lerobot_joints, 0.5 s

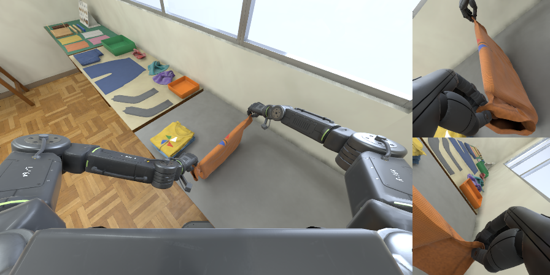R joints 63 44 -86 65 96 -15 -39, 676 -252 1006, 38 -1 -93, 69 67 27, 0, tips 13 37 102, 18 47 105, 3 46 104, -11 42 102, -24 43 91. L joints 67 44 -112 132 7 -63 82, 368 59 998, 8 -5 -100, -86 50 -9, 0, tips 13 -37 102, 17 -50 106, 4 -48 104, -11 -43 102, -23 -46 92. Torso joints 903. Base. Head 0 54. Camera 127 -1 1562, 58 0 -82, 0 -100 0
{"right_j1.pos": 63.4, "right_j2.pos": 43.8, "right_j3.pos": -85.6, "right_j4.pos": 65.3, "right_j5.pos": 95.7, "right_j6.pos": -15.1, "right_j7.pos": -38.8, "right_grip.pos": 0, "right_thumb_x.pos": 13.2, "right_thumb_y.pos": 37.3, "right_thumb_z.pos": 102.4, "right_index_x.pos": 17.7, "right_index_y.pos": 47.3, "right_index_z.pos": 105.1, "right_middle_x.pos": 3.1, "right_middle_y.pos": 45.8, "right_middle_z.pos": 104.4, "right_ring_x.pos": -10.7, "right_ring_y.pos": 42.0, "right_ring_z.pos": 102.4, "right_little_x.pos": -23.6, "right_little_y.pos": 43.5, "right_little_z.pos": 91.4, "left_j1.pos": 66.5, "left_j2.pos": 44.1, "left_j3.pos": -112.0, "left_j4.pos": 132.3, "left_j5.pos": 7.0, "left_j6.pos": -63.5, "left_j7.pos": 82.4, "left_grip.pos": 0, "left_thumb_x.pos": 13.4, "left_thumb_y.pos": -36.5, "left_thumb_z.pos": 102.1, "left_index_x.pos": 17.2, "left_index_y.pos": -49.8, "left_index_z.pos": 105.6, "left_middle_x.pos": 3.7, "left_middle_y.pos": -47.8, "left_middle_z.pos": 104.4, "left_ring_x.pos": -10.6, "left_ring_y.pos": -43.2, "left_ring_z.pos": 102.4, "left_little_x.pos": -22.7, "left_little_y.pos": -45.5, "left_little_z.pos": 92.1, "t1.pos": 902.5, "forward.pos": 0.0, "left.pos": 0.0, "turn_left.pos": 0.0, "pan.pos": 0.0, "tilt.pos": 54.5}

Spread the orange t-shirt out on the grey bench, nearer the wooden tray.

{"right_j1.pos": 62.9, "right_j2.pos": 43.7, "right_j3.pos": -85.3, "right_j4.pos": 65.1, "right_j5.pos": 95.8, "right_j6.pos": -14.9, "right_j7.pos": -39.3, "right_grip.pos": 0, "right_thumb_x.pos": 14.6, "right_thumb_y.pos": 48.6, "right_thumb_z.pos": 97.3, "right_index_x.pos": 16.6, "right_index_y.pos": 39.2, "right_index_z.pos": 101.6, "right_middle_x.pos": 3.4, "right_middle_y.pos": 43.1, "right_middle_z.pos": 103.2, "right_ring_x.pos": -10.7, "right_ring_y.pos": 42.6, "right_ring_z.pos": 102.4, "right_little_x.pos": -23.5, "right_little_y.pos": 43.4, "right_little_z.pos": 91.4, "left_j1.pos": 66.2, "left_j2.pos": 44.0, "left_j3.pos": -112.1, "left_j4.pos": 131.9, "left_j5.pos": 6.6, "left_j6.pos": -63.3, "left_j7.pos": 82.6, "left_grip.pos": 0, "left_thumb_x.pos": 14.7, "left_thumb_y.pos": -47.0, "left_thumb_z.pos": 97.6, "left_index_x.pos": 16.8, "left_index_y.pos": -38.8, "left_index_z.pos": 101.5, "left_middle_x.pos": 3.9, "left_middle_y.pos": -44.0, "left_middle_z.pos": 102.7, "left_ring_x.pos": -10.6, "left_ring_y.pos": -43.2, "left_ring_z.pos": 102.5, "left_little_x.pos": -22.6, "left_little_y.pos": -45.5, "left_little_z.pos": 92.1, "t1.pos": 852.9, "forward.pos": 0.0, "left.pos": 0.0, "turn_left.pos": 0.0, "pan.pos": 0.1, "tilt.pos": 54.5}
